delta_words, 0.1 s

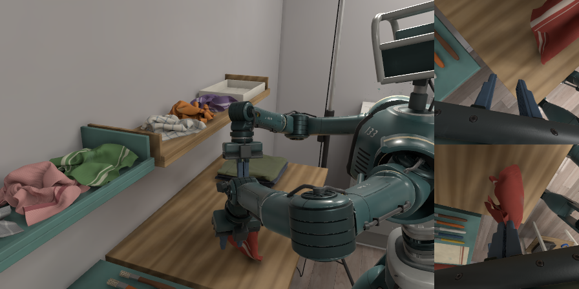R 81 462 964, 4 96 -28, 99 1 16, 2. L 41 552 795, -10 91 39, 97 0 25, 34. Base. Camera 1509, 0 33 94, 100 -1 0

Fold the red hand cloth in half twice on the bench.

R up 17 near 4 tipnear 4 cw 7 close 2 L left 8 down 4 near 9 tipnear 1 cw 6 B500500500
